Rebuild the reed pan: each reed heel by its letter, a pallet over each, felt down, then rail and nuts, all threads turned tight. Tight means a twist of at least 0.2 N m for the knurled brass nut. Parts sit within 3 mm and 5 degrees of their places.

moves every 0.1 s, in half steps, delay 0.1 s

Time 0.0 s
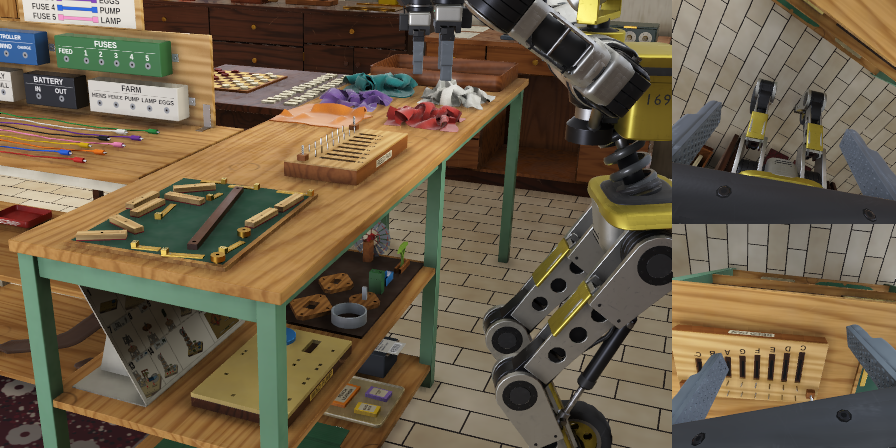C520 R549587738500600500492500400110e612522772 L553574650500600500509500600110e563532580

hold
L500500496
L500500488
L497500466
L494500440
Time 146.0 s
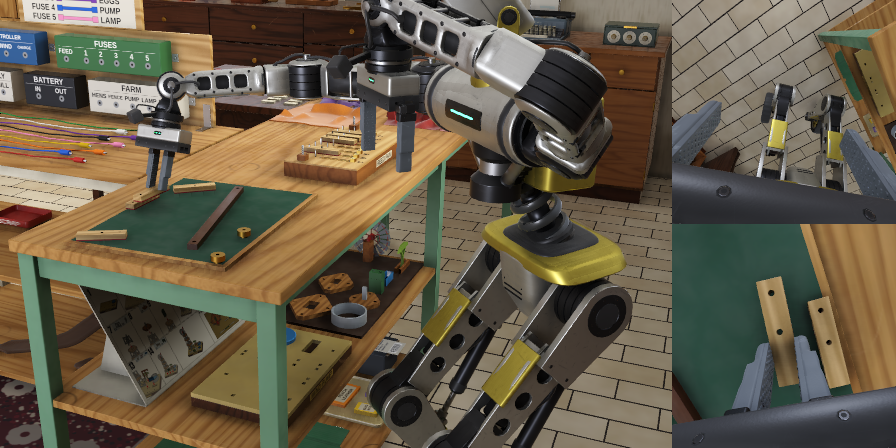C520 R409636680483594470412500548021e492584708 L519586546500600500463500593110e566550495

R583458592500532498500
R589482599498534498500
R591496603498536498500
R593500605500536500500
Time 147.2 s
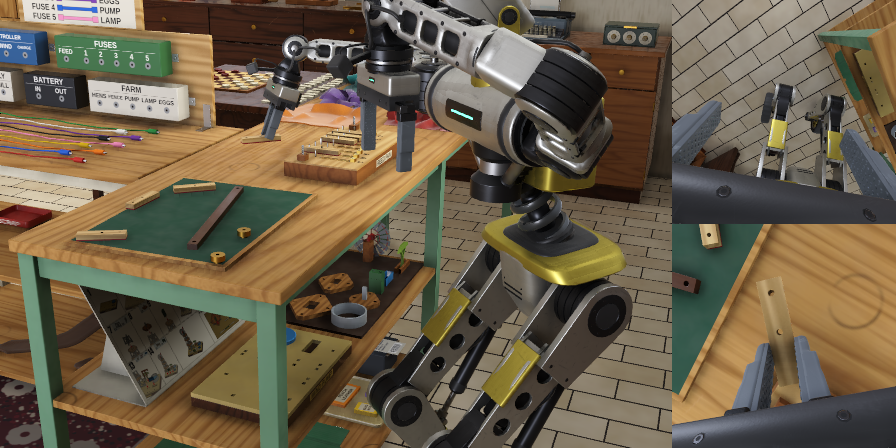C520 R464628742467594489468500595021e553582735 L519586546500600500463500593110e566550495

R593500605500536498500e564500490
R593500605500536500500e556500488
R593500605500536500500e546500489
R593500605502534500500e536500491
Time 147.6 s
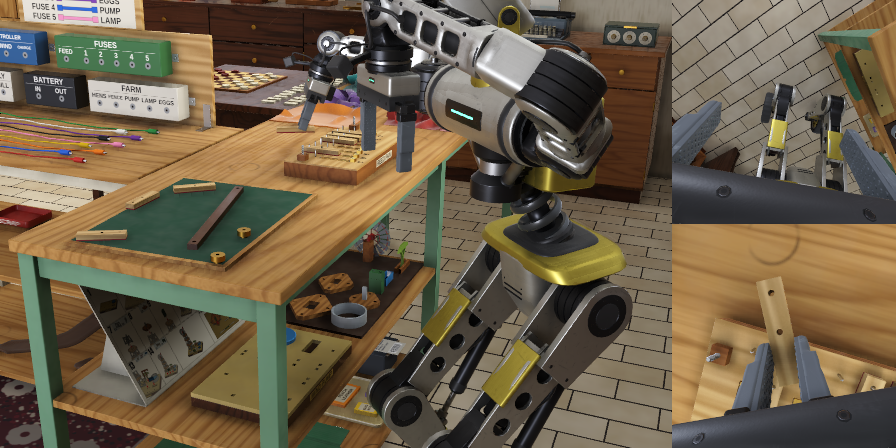C520 R487628768465594499498501600021e569583733 L519586546500600500463500593110e566550495

R593500603502536500500e526500493
R593500603502536498500e514498496
R589504599500534498500
R583510590500530500500
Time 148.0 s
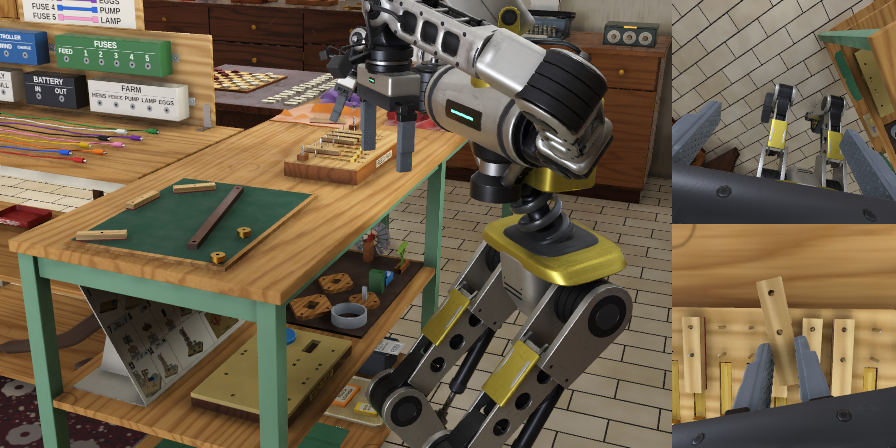C520 R507628790467594508524500597021e572582732 L519586546500600500463500593110e566550495

R564518570502524500500
R541524549502518500500
R521522525
R508516510
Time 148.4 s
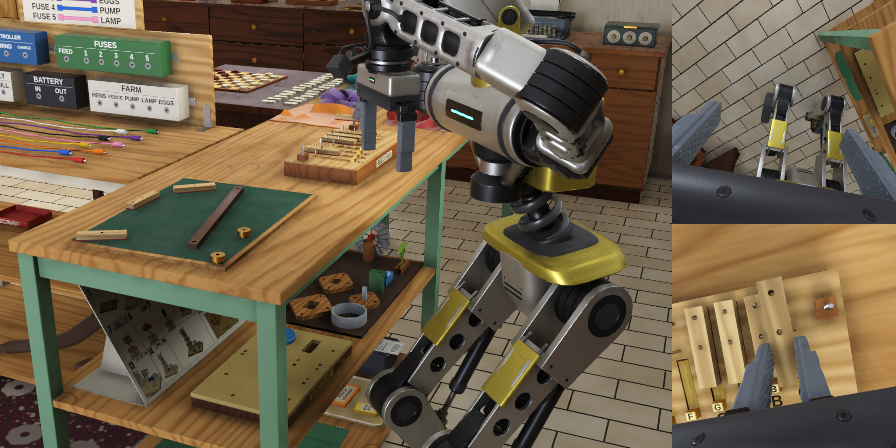C520 R519632803468594513540501592021e570584732 L519586546500600500463500593110e566550495

hold
hold
hold
R500504500
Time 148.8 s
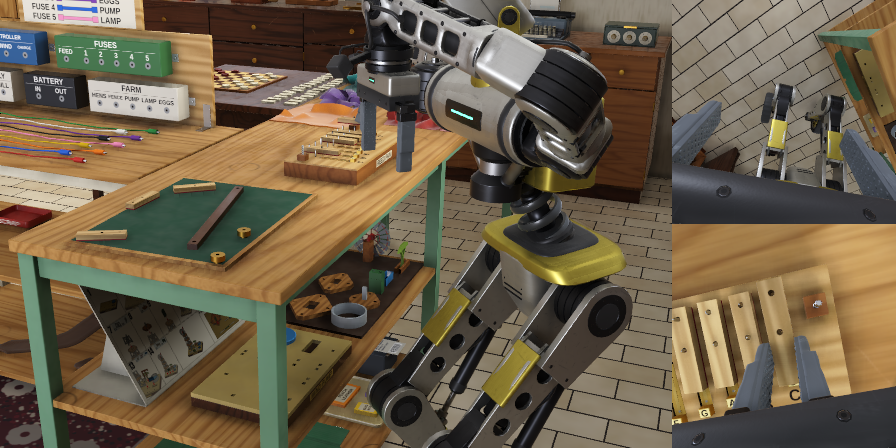C520 R520634804468594514540500592021e570584732 L519586546500600500463500593110e566550495

R498506500
R498510500
R500510500
R500510500
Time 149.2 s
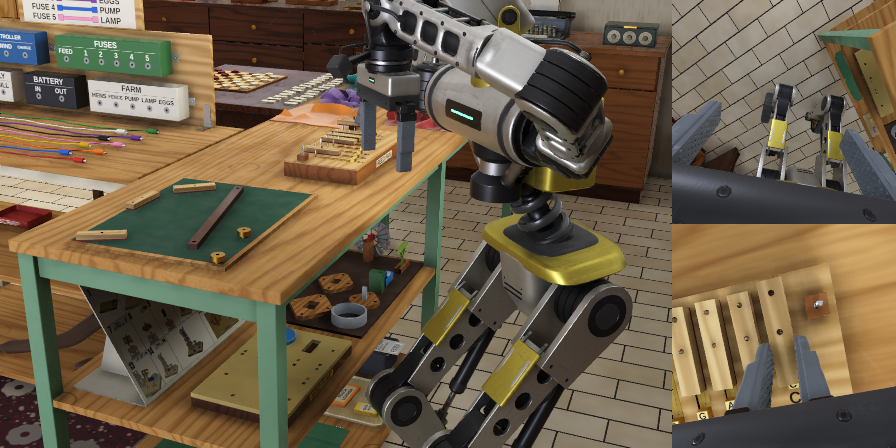C520 R520635804468594514540500592021e570585733 L519586546500600500463500593110e566550495

R500512500
R500516500
R500518500
R500516500
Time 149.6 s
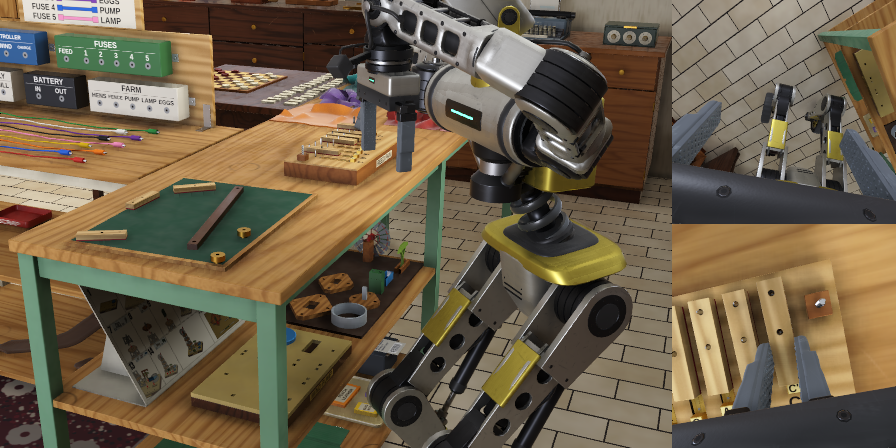C520 R520639804468594514540500592021e570586732 L519586546500600500463500593110e566550495

R500512500
R500506500
R500502500
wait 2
R500502500500500498510
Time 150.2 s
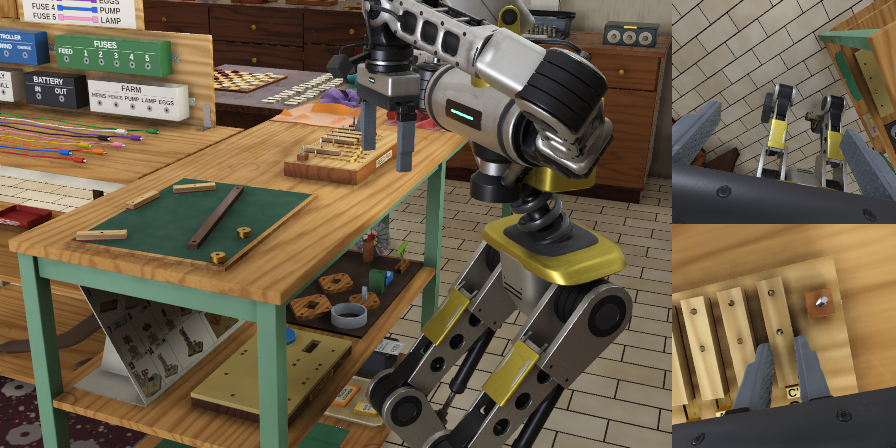C520 R519640804468594514540500592021e570587732 L519586546500600500463500593110e566550495

R500502500500500498503
hold
hold
hold
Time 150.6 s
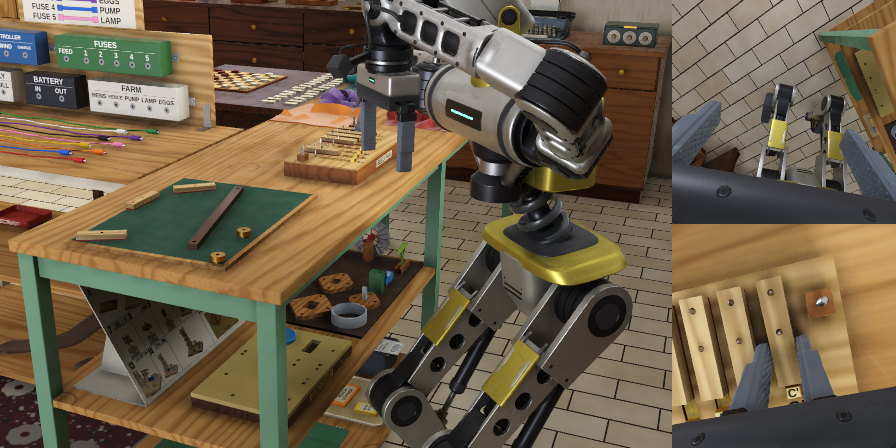C520 R520641804469594514540500592024e570587732 L519586546500600500463500593110e566550495

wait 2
R500486498
R500470494
R503446482e524480493
R503428470e534474489
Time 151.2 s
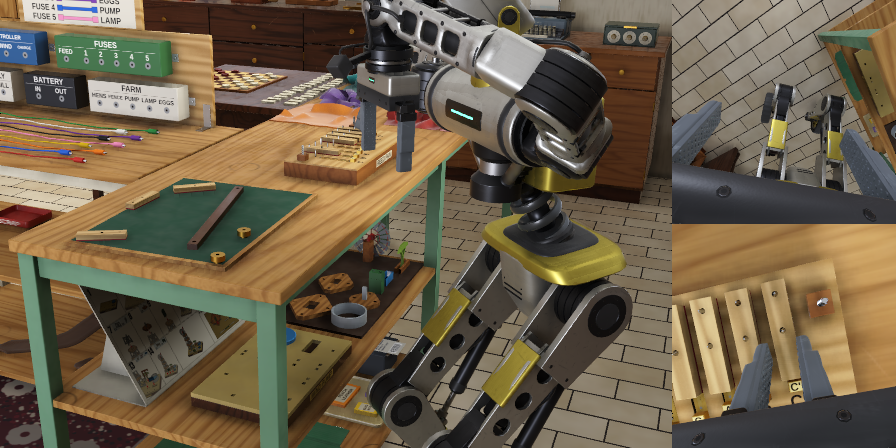C520 R520634802469594514540500592024e572584732 L519586546500600500463500593110e566551495

R503438472
R501462482
R500484492
hold
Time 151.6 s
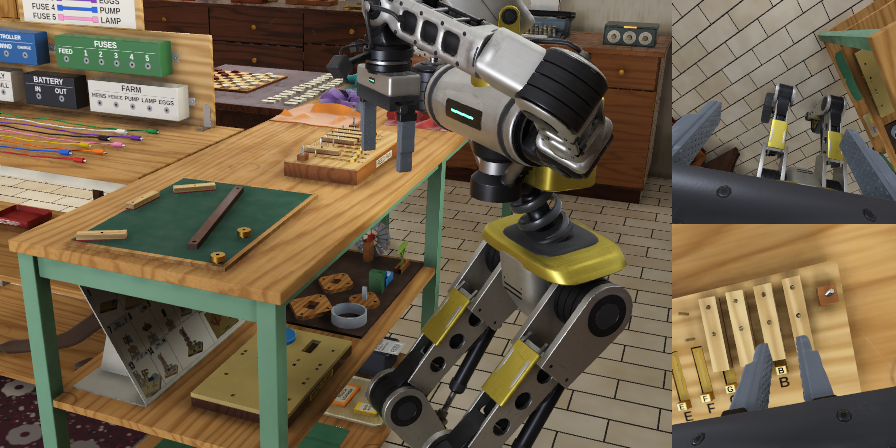C520 R520625798469594514540500592024e577580730 L519586546500600500463500593110e566550495

hold
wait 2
B500500501
B500500508
B500500520
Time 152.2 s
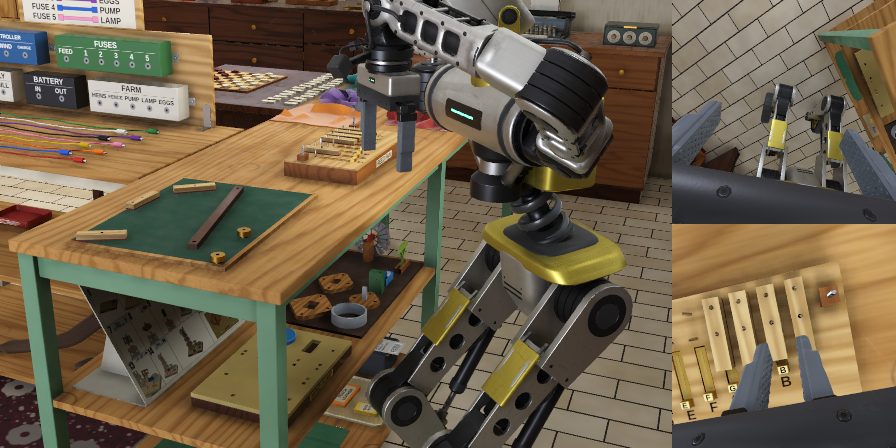C520 R520625798469594514539500592024e576580730 L519586546500600500463500593110e566550495

B500500534
R498500498 B500500547
L502500498 B500500558
R498500498 B500500566
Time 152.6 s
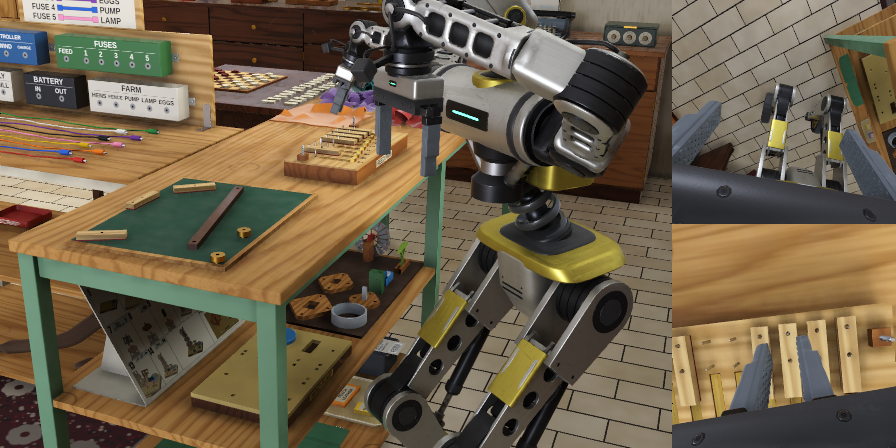C520 R495625787467594509526500596024e560580729 L529586538500600500450500587110e583550494

B500500572
R498500500 B500500575
B500500574
B500500570
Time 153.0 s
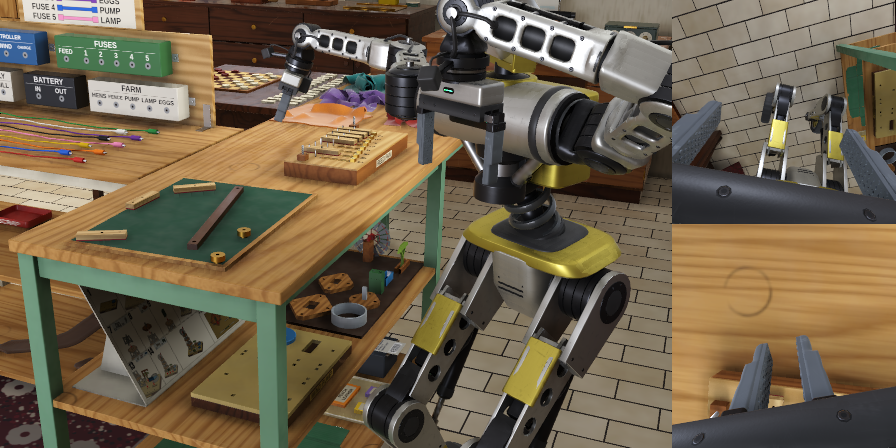C520 R463625767466594503507500600024e542580723 L545586529500600500435500576110e603550496

B500500564
B500500555
B500500544
R502500502 B500500531
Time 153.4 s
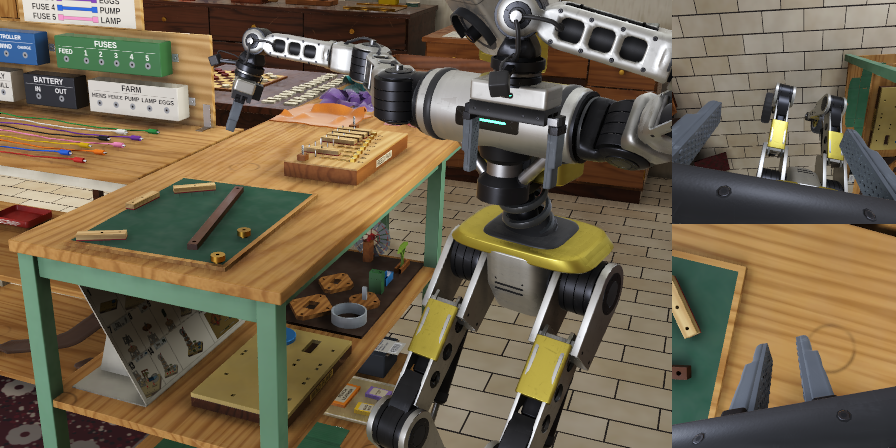C520 R437625743466594497489500599024e521580714 L561586524500600500422500563110e625550502

L498500500 B500500516
R504500504 B504500505
B515500500
B531500499
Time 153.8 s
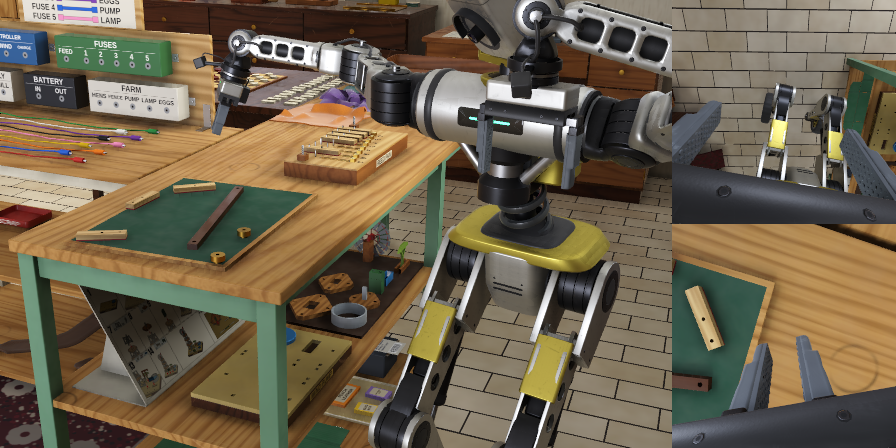C520 R431625737466594495485500599024e515580710 L564586522500600500419500559110e632550504

B545500499
B554500500
B555500501
B551500500
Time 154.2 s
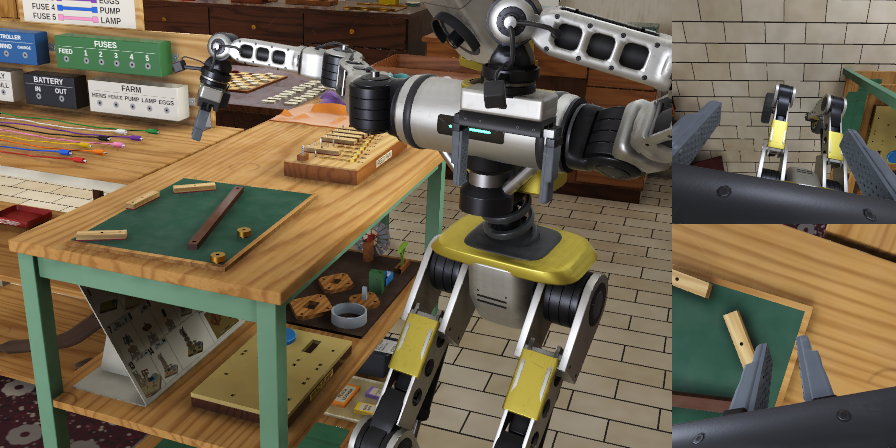C520 R418625718466594495485500599024e502580691 L550586504500600500419500559110e618550486

B541500500
B528500500
B511500499
L502498504 B501500491
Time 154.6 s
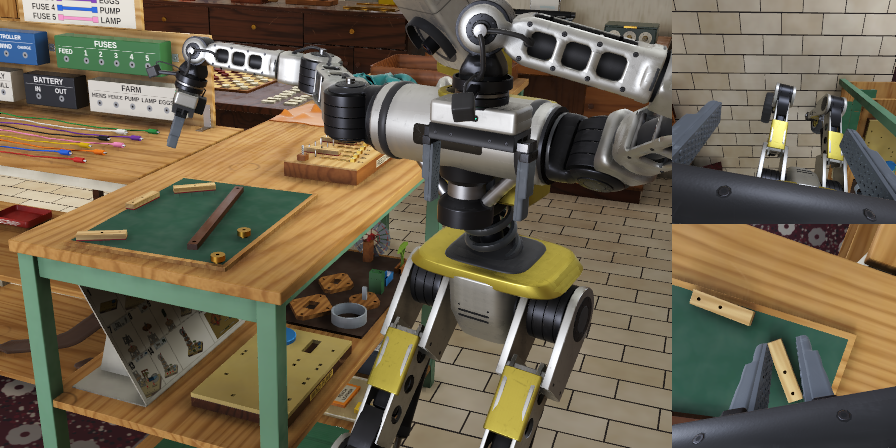C520 R410625708467594496485499599024e494580680 L542586493500600500420500559110e610550475

B498500476
R500500502 B499500459
R500500502 L496502498 B500500446
B500500437
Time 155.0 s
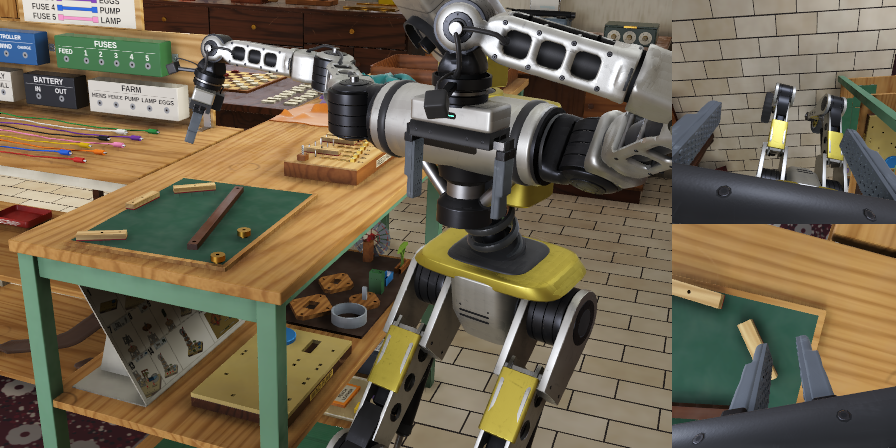C520 R422625721466594498494500600024e501580685 L535586496500600500425500566110e603550472

R502500502 B500500432
B501500433
B501500439
L500500500 B500500449
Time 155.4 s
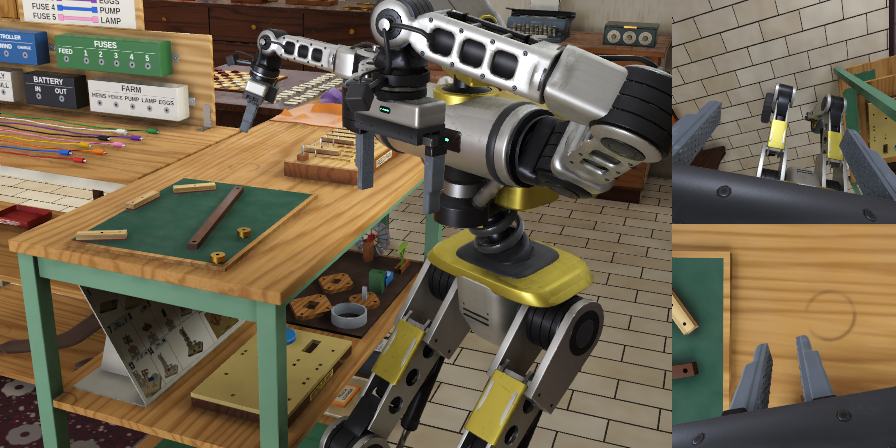C520 R452625746466594505514500599024e521580695 L518586502500600500439500580110e580550466

B500500463
R498500498 B500500480
R496500498500500500500
R496500498 L502500498
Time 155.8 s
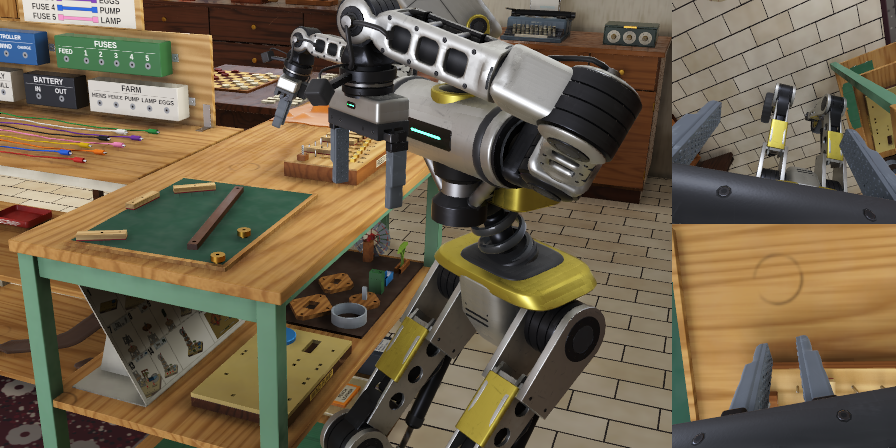C520 R467625755467594508523500597024e534580698 L510586507500600500447500585110e566550465

hold
hold
hold
R498500496500496500500
R492500486500490500500
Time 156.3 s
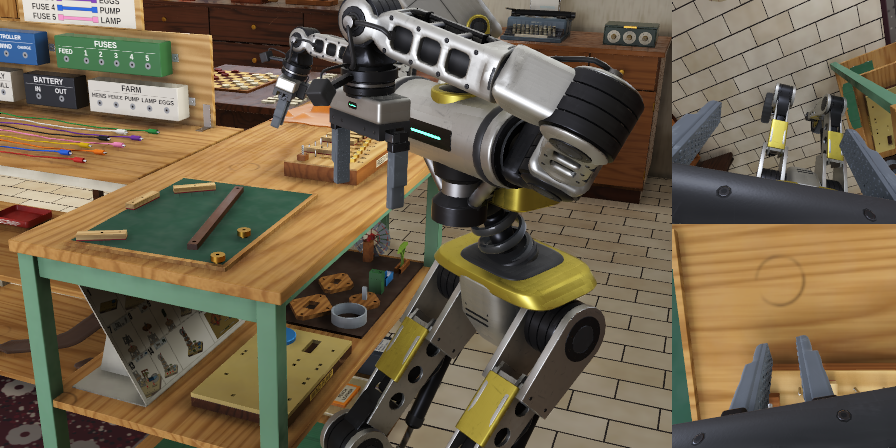C520 R466625755467594508523500597024e534580698 L511586507500600500447500585110e566550465

R479500467500476498500
R464500445500460496500
R450500419500440494500
R439500402500426494500
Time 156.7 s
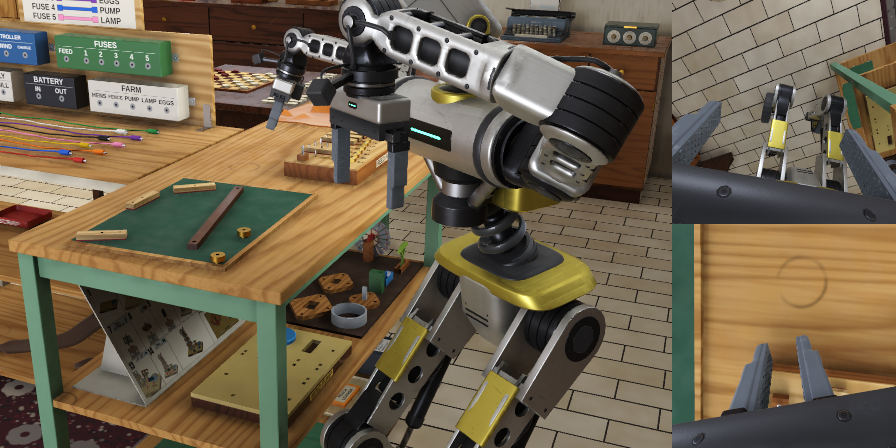C520 R461625746468595500500500600024e532580699 L511586507500600500447500585110e566550465

R435500394500418494500e458504505
R433500392502416494500e448508506
R433500392504416494500
R433500392504416494500
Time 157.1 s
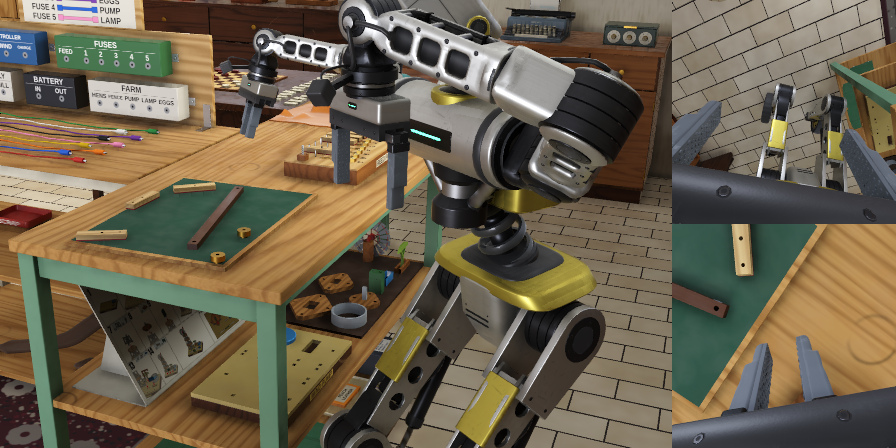C520 R449625726476596486449500586024e525581700 L511586507500600500447500585110e566551465

R435502394506416494500
R433500394506416496504
R433500396506416498500e414504487
R433500396506416500508e411510481
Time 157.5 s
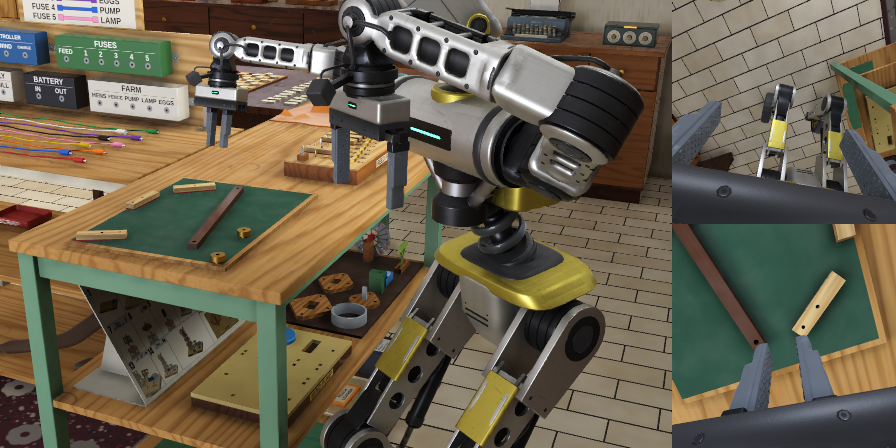C520 R432625700493598480405500532024e504580698 L511586507500600500447500585110e566550465

R433500398506416500500
R433502398506416500511
R431502400506416502500
R431500400506416504500
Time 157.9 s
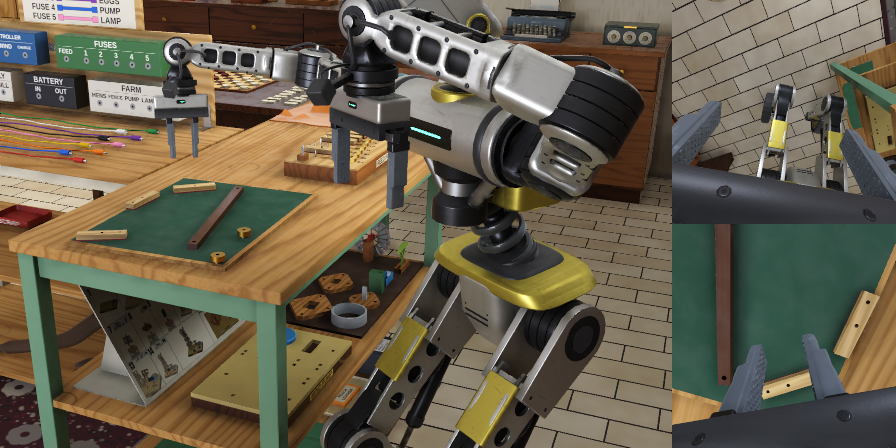C520 R420625681504598483403500477035e489580693 L511586507500600500447500585110e566550465

R431500400506416506500
R429502398506416506500
R429508398504416506500
R429516400504418508500
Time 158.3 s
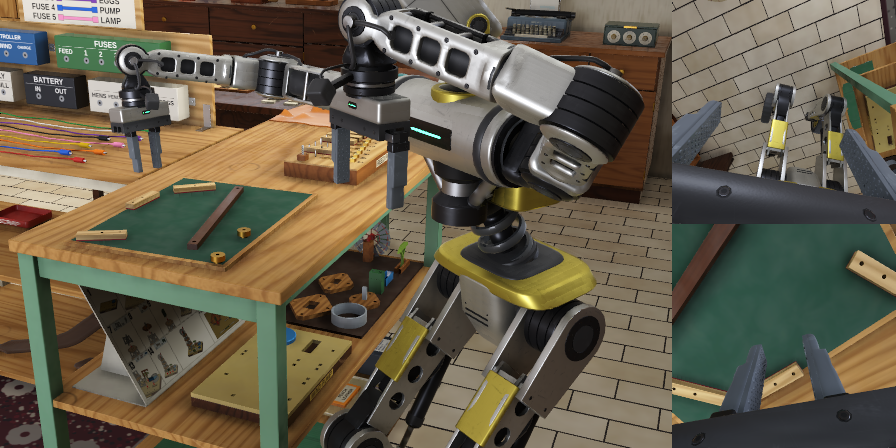C520 R403626656510599493441500419035e464582675 L511586507500600500447500585110e566550465

R431534404502420508500
R435550410500426508500
R450556429500442506500
R465552453500460504500
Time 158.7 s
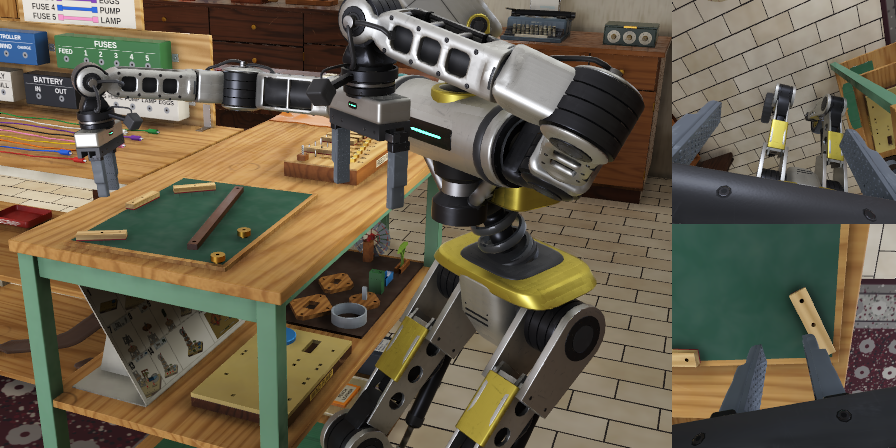C520 R390632638507600499489500401035e454584661 L511586507500600500447500585110e566550465

R479536477500478504500
R492520492
R498506498500498502500
R500502500
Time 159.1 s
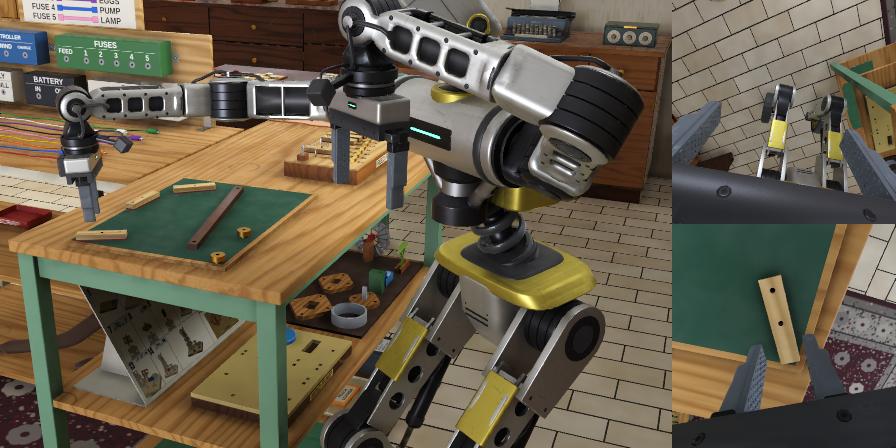C520 R385640631505600500508500400035e451587653 L511586507500600500447500585110e566550465

hold
hold
hold
R498500500
R498502500
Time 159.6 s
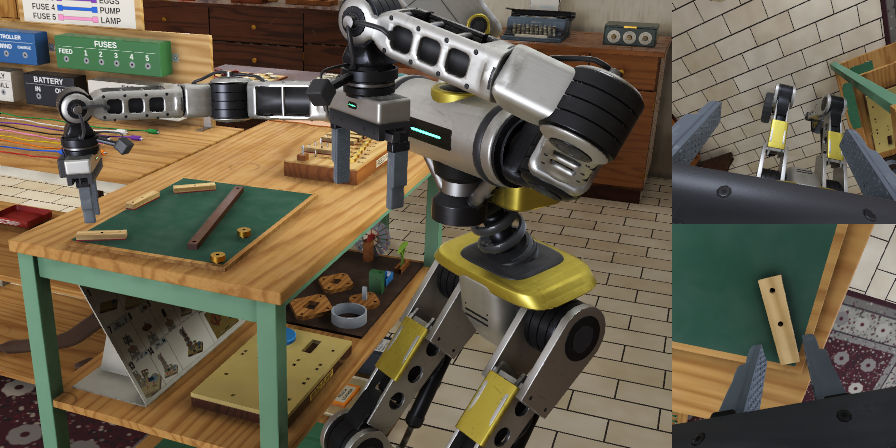C520 R385640631505600500509500400035e451587653 L511586507500600500447500585110e566550465

R498506500
R500518500
R500528500
R500534500
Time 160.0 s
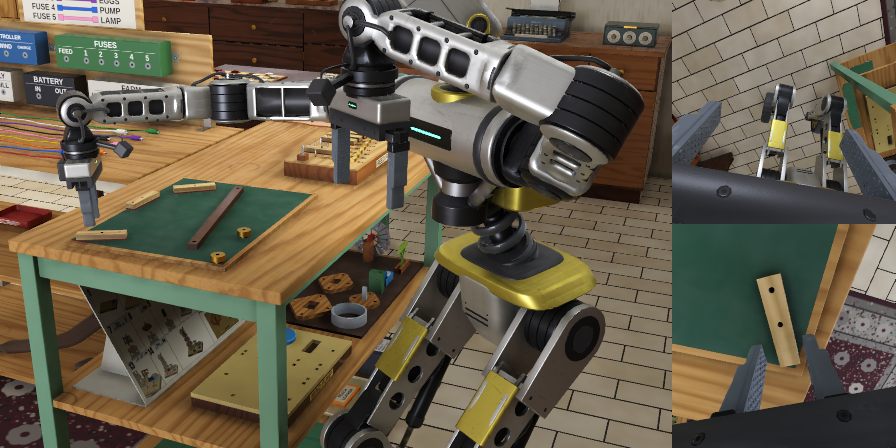C520 R385643631505600500509500400035e451588653 L511586507500600500447500585110e566550465

R500532500
R500522502
R500510502500502500500
R500504500
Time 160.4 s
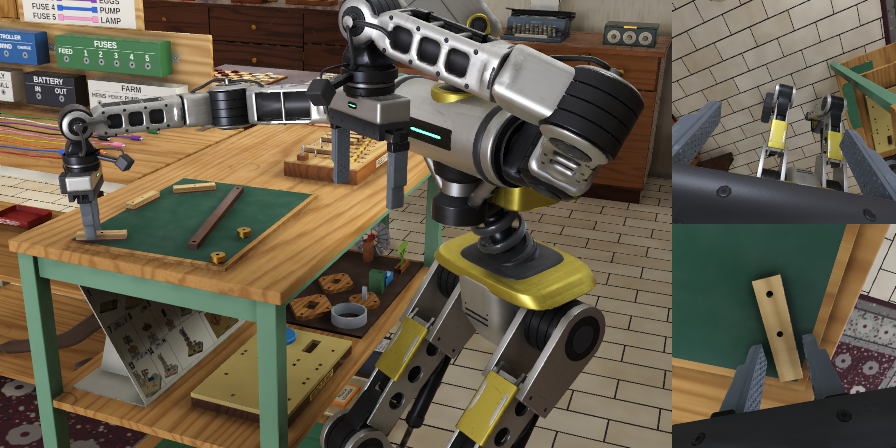C520 R385649631505600500508500400035e451590652 L511586507500600500447500585110e566550465

hold
hold
R500500500500500500465
hold
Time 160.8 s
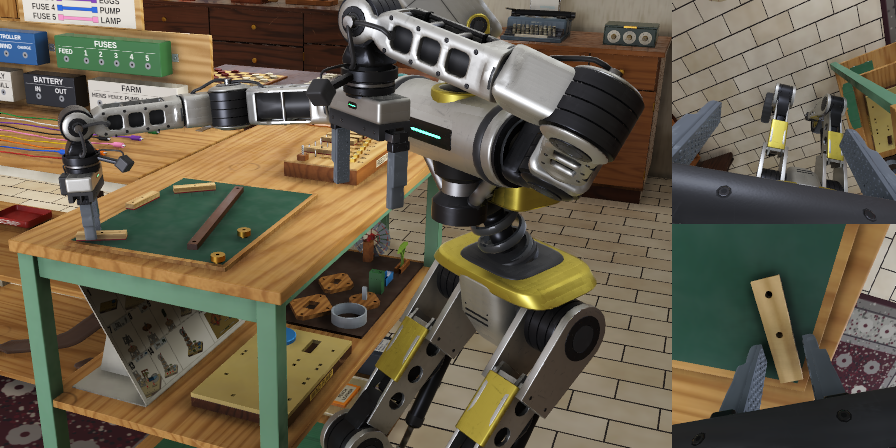C520 R385649631505600500508500400030e451590652 L511586507500600500447500585110e566550465

hold
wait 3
R500492500
R502478504500502500500
R512452514500510500500
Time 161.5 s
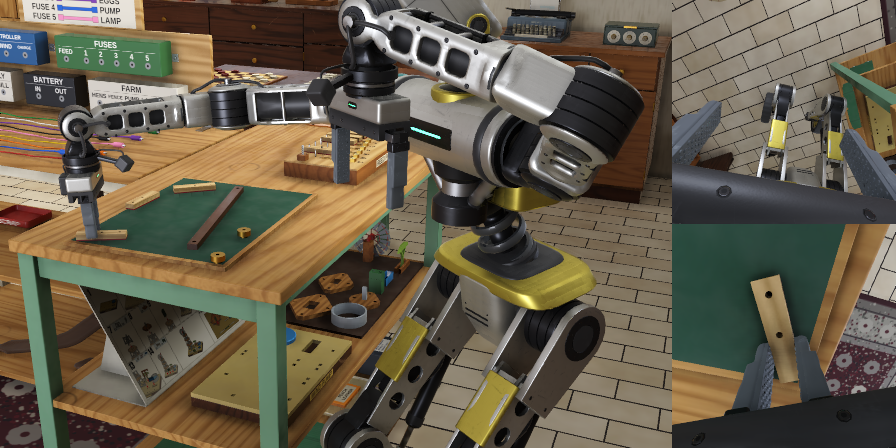C520 R385648631505600500508500400021e451590652 L511586507500600500447500585110e566550465

R525428527500522500500
R543420549500540500500
R562428570500556500500
R579454586498568498500
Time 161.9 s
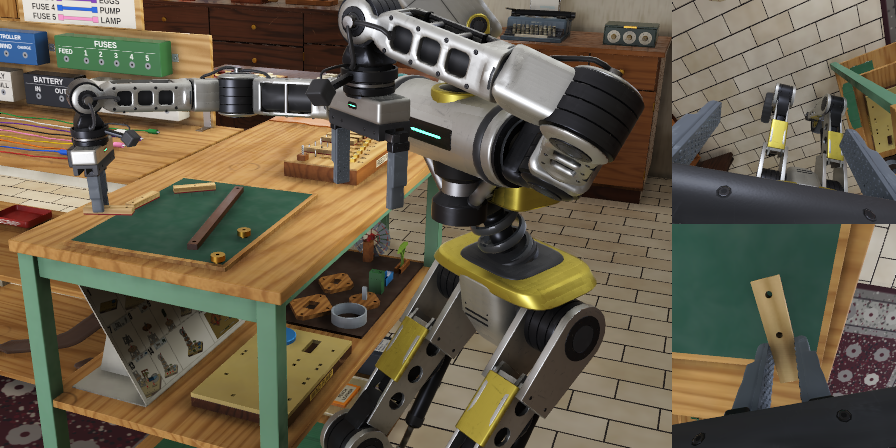C520 R390635637504600500491500400021e455586662 L511586507500600500447500585110e566550465

R587478593498574498500
R589494597500578498500
R589500597500580498500
R589502597498580498500e604484569
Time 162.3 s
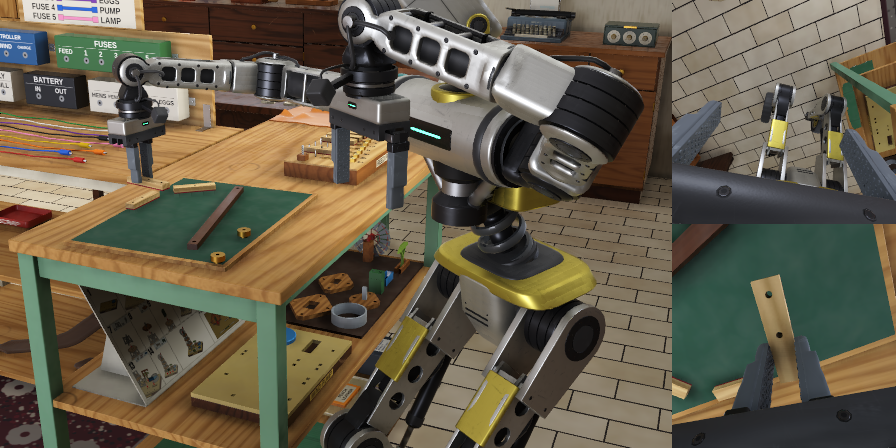C520 R408629657503600497442500419021e473582683 L511586507500600500447500585110e566550465

R589502599498578498500e606490557
R587500599500578498500e607492545
R587500597500580498500e609492535
R587500597500580498500
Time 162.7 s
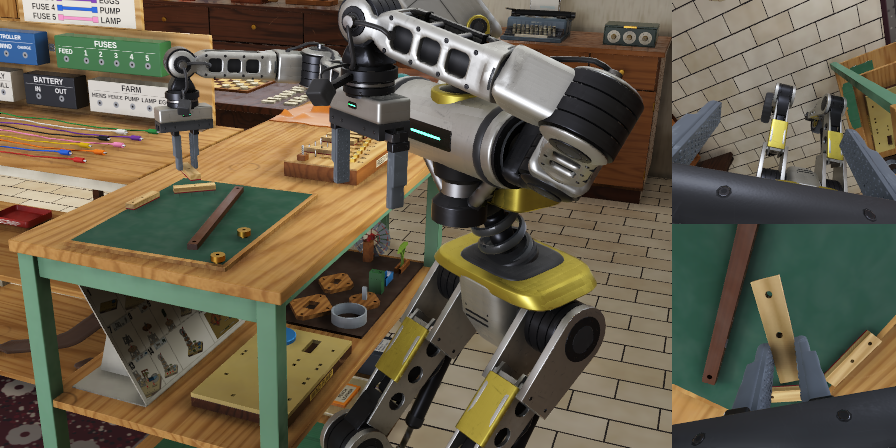C520 R426629678501600495406500465021e496579696 L511586507500600500447500585110e566550465

R589500597500578498500
R587500597500578500500e596490507
R587500597500578500500e592498501
R587500599500578498500e584498496
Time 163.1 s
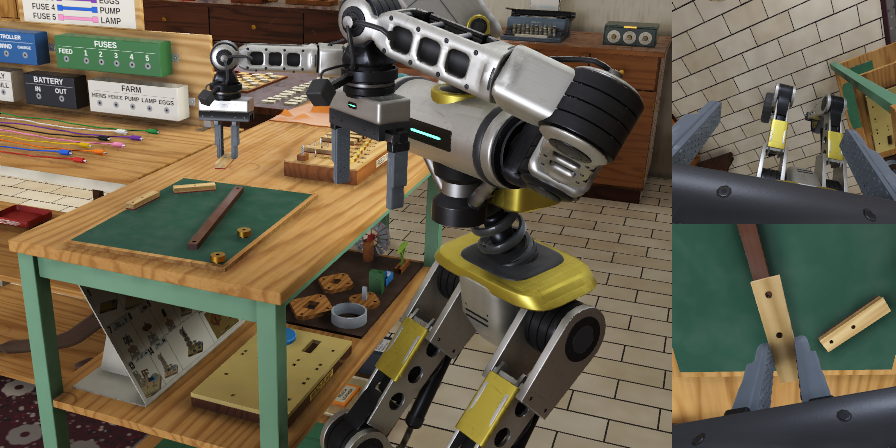C520 R445629699499600495403500523021e518577700 L511586507500600500447500585110e566551465

R587500599500578498500e574494492
R587500599502578500500e564496490
R587500599502576500500e552498490
R587500599500576500500e542500491
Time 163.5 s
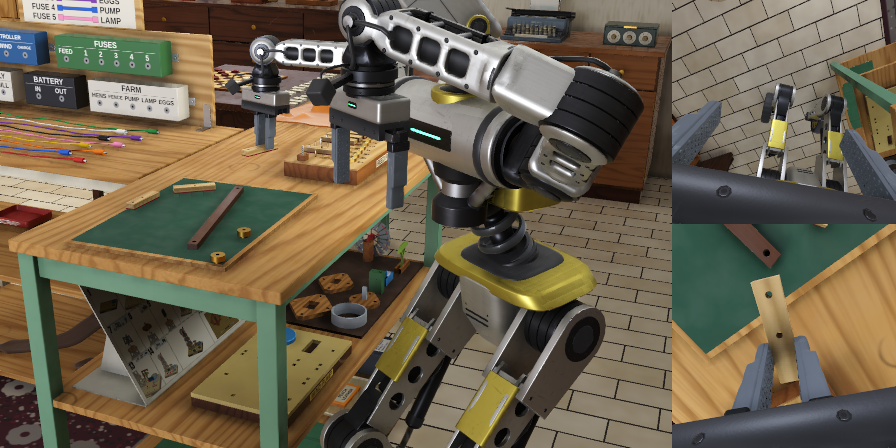C520 R464629720496600496432500574021e534576698 L511586507500600500447500585110e566550465

R587500599500578498500e534498489
R587500599502578498500e520496493
R587500597502578498500e508498498
R583504594502574500500e500504500
